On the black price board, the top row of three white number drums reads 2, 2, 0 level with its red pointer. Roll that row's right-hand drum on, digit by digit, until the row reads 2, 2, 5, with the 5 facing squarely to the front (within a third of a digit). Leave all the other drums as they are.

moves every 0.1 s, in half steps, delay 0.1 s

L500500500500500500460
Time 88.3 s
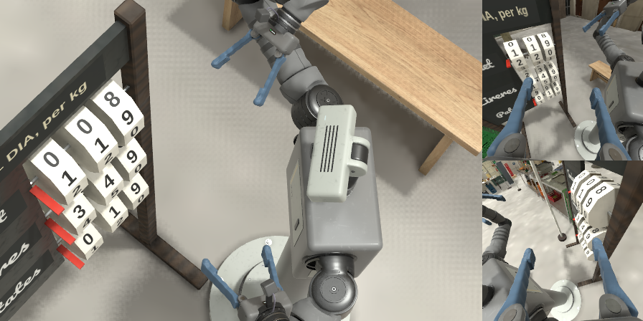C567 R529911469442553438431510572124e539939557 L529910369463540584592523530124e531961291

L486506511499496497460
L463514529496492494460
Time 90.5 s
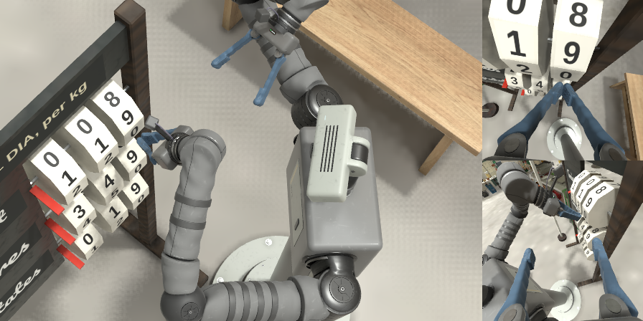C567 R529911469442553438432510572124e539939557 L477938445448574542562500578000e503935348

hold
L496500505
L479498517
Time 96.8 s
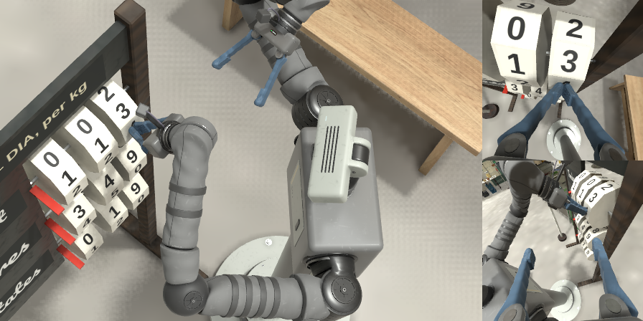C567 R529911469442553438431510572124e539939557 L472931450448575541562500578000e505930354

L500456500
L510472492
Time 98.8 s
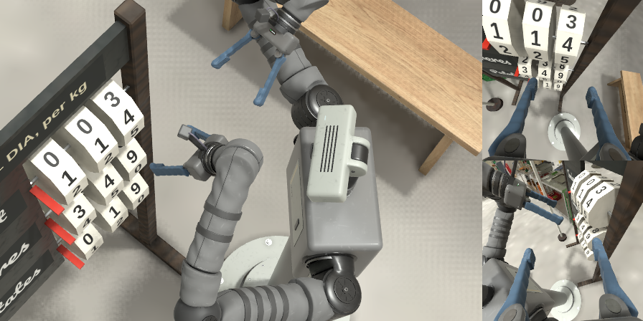C567 R529911469442553438431510572124e539939557 L495921433447574542562500578118e511921340

hold
hold
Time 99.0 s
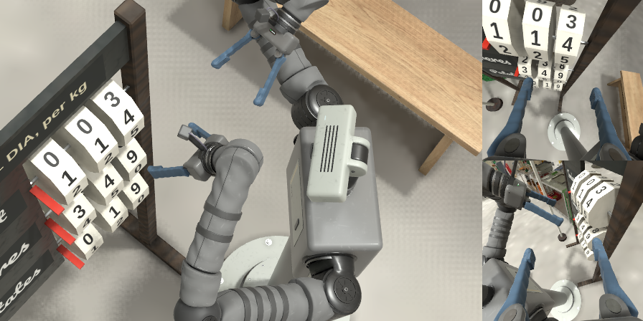C567 R529911469442553438431510572124e539939557 L495921433447574542562500578124e511921340

hold
hold
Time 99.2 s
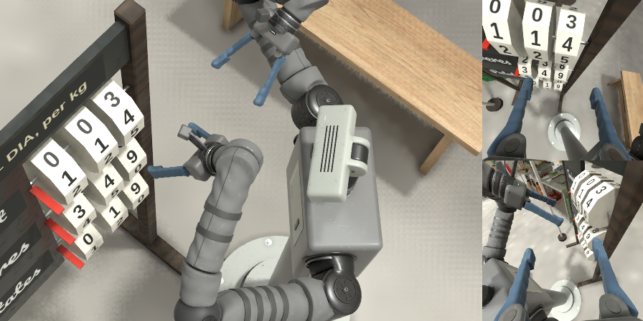C567 R529911469442553438431510572124e539939557 L495921433447574542562500578124e511921340

hold
hold
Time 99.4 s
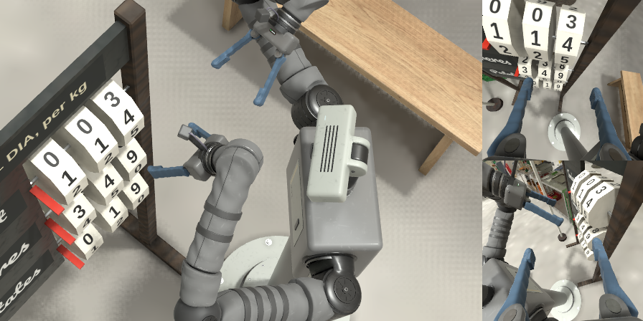C567 R529911469442553438431510572124e539939557 L495921433447574542562500578124e511921340

hold
hold
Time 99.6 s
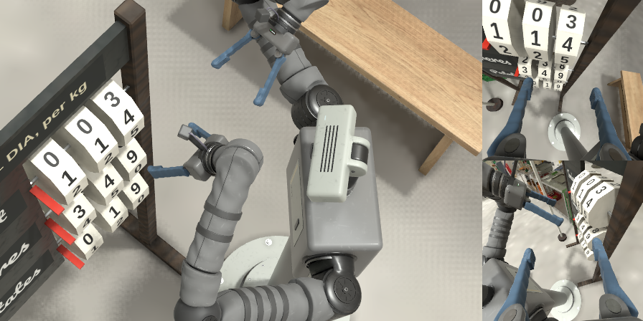C567 R529911469442553438431510572124e539939557 L495921433447574542562500578124e511921340

hold
hold
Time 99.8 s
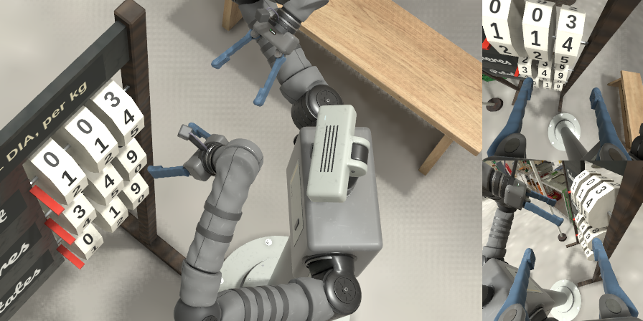C567 R529911469442553438431510572124e539939557 L495921433447574542562500578124e511921340

hold
hold
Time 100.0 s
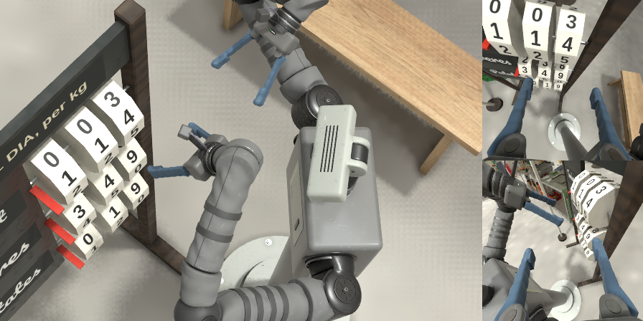C567 R529911469442553438431510572124e539939557 L495921433447574542562500578124e511921340

hold
hold
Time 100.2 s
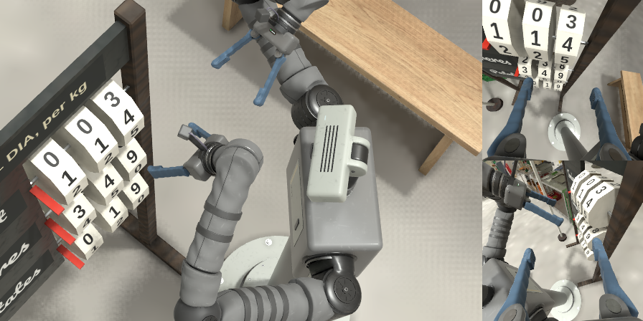C567 R529911469442553438431510572124e539939557 L495921433447574542562500578124e511921340

done
